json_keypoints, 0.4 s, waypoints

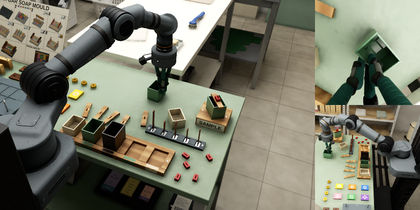R 675 -117 49, 1 0 -100, 8 100 0, 9. Base. Camera -326 -527 847, 71 31 -63, 42 -91 3
{"arm": {"points": [673.9, -116.7, 169.3, 673.5, -131.1, 49.3, 675.9, -102.4, 49.4]}, "base": [0.0, 0.0, 0.000]}

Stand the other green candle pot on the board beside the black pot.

{"arm": {"points": [659.0, -120.3, 222.2, 658.9, -130.3, 102.2, 660.6, -110.3, 102.2]}}
